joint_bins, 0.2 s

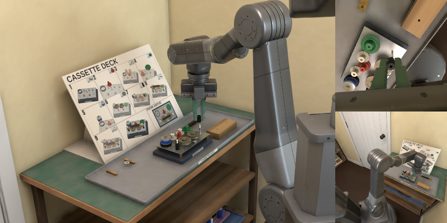R joints -29 23 82 0 75 -145, 491 165 904, 0 0 -100, -11 -99 0, 12. Torso joints 277. Base. Camera -882 353 1531, 91 -6 -40, -8 -100 -4

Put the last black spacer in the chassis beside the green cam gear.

129 128 128 128 128 127 16 128 128 128 128
